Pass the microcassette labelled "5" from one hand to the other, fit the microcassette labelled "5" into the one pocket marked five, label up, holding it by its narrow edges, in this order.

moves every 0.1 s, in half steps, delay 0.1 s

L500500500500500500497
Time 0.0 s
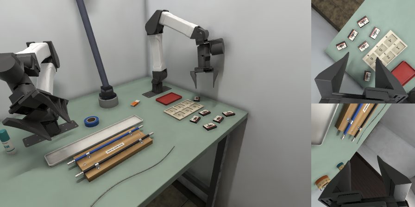C526 R432579356561556444578444528075 L557580444505591460404517525075

L499506503505500502500
L496514506513498503497
L495526516524498504500
L493534526537498502500
L494538534545498500500
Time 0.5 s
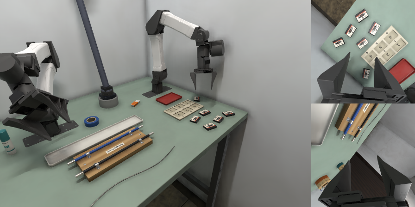C526 R432579356561556444578444528075 L556583446504595470404512526069

L494534538548500499495
L493530539547502497500
L493524541548504494497
L496520542549504491500
L501514542548506490500
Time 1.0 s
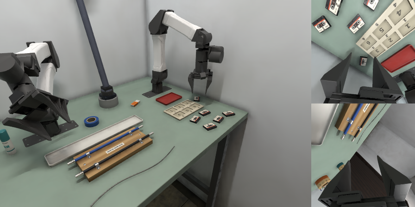C526 R432579356561556444578444528075 L554591455506600505405504530061

L504510540547508488500
L506506539545510487495
L507508541545512487500
L506512544543512488497
L509516536537512489500
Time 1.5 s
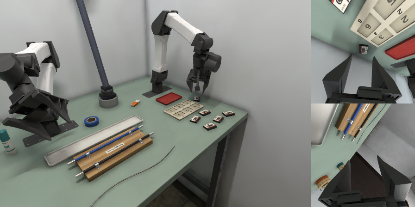C526 R432579356561556444578444528075 L554594466517589542407500538056

L510520529530510488500
L508524521522510491500
L504524513514508497500
L502520508
L500514504504504500497
